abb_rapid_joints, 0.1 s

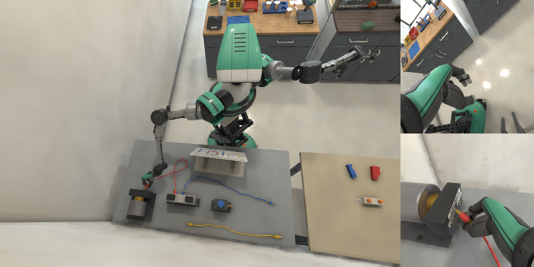R joints 95 133 -132 91 19 -50 163, 4 -800 50, 35 -48 -80, -81 -59 0, 0, tips 15 41 123, 23 53 125, 6 52 124, -10 42 58, -21 41 53. L joints 124 -2 103 92 -138 -67 52, 320 597 322, 20 -24 -95, 61 -72 31, 29, tips 15 -25 125, 24 -69 126, 7 -69 126, -10 -40 66, -21 -39 59. Torso joints 363. Base. Camera 500 -535 1355, -39 18 -90, 62 77 -11
T_ROB_R: MoveAbsJ [94.9,132.7,-131.8,90.8,19.3,-49.6,162.7], vmax, fine, tool0;
T_ROB_R: g_MoveTo 0.0;
T_ROB_R: Set_thumb [15.4,41.2,123.4];
T_ROB_R: Set_index [23.4,52.9,124.9];
T_ROB_R: Set_middle [6.4,52.3,124.3];
T_ROB_R: Set_ring [-9.8,42.2,58.4];
T_ROB_R: Set_little [-21.3,40.6,53.0];
T_ROB_L: MoveAbsJ [123.9,-2.0,103.1,92.0,-137.6,-66.9,51.7], vmax, fine, tool0;
T_ROB_L: g_MoveTo 29.2;
T_ROB_L: Set_thumb [15.0,-24.9,124.6];
T_ROB_L: Set_index [24.2,-68.9,125.6];
T_ROB_L: Set_middle [6.8,-69.2,125.7];
T_ROB_L: Set_ring [-9.8,-40.1,65.7];
T_ROB_L: Set_little [-21.5,-38.7,59.4];
Set_torso [363.2];
Set_base [0.0,0.0,0.0];

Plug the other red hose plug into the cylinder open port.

T_ROB_R: MoveAbsJ [94.9,132.4,-131.7,90.5,19.6,-49.6,162.5], vmax, fine, tool0;
T_ROB_R: Set_thumb [15.8,42.8,122.9];
T_ROB_R: Set_index [22.7,50.7,123.9];
T_ROB_R: Set_middle [6.3,51.3,124.2];
T_ROB_R: Set_ring [-9.9,42.2,58.3];
T_ROB_R: Set_little [-21.3,40.7,53.8];
T_ROB_L: g_MoveTo 29.1;
T_ROB_L: Set_thumb [15.0,-24.6,124.7];
T_ROB_L: Set_index [24.2,-68.8,125.6];
T_ROB_L: Set_ring [-9.8,-40.0,65.3];
T_ROB_L: Set_little [-21.3,-38.7,59.4];
